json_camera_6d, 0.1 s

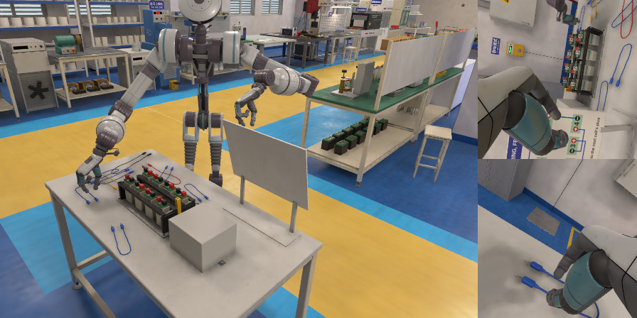R -727 143 1625, -5 91 42, -71 26 -65, 10, tips 21 36 154, 24 80 154, 8 55 93. L 41 -174 1583, 14 97 -22, 96 -8 26, 10, tips 21 -36 154, 23 -79 155, 8 -54 93. Base. Camera 920, 3 -90 -44
{"right": {"position": [-0.727, 0.143, 1.625], "rotation": [0.697, 0.335, -0.633, -0.715, 0.260, -0.650], "gripper": 0.010, "thumb": [0.021, 0.036, 0.154], "index": [0.024, 0.080, 0.154], "middle": [0.008, 0.055, 0.093]}, "left": {"position": [0.041, -0.174, 1.583], "rotation": [-0.234, 0.245, 0.941, 0.962, -0.083, 0.261], "gripper": 0.010, "thumb": [0.021, -0.036, 0.154], "index": [0.023, -0.079, 0.155], "middle": [0.008, -0.054, 0.093]}, "base": [0.000, 0.000, 0.000]}

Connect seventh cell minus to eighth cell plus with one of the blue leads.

{"right": {"position": [-0.709, 0.160, 1.615], "rotation": [0.697, 0.336, -0.633, -0.715, 0.257, -0.651], "gripper": 0.010, "thumb": [0.021, 0.037, 0.154], "index": [0.023, 0.079, 0.155], "middle": [0.008, 0.054, 0.093]}, "left": {"position": [0.042, -0.173, 1.583], "rotation": [-0.234, 0.245, 0.941, 0.962, -0.082, 0.260], "gripper": 0.010, "thumb": [0.021, -0.037, 0.153], "index": [0.023, -0.080, 0.155], "middle": [0.008, -0.054, 0.093]}, "base": [0.000, 0.000, 0.000]}
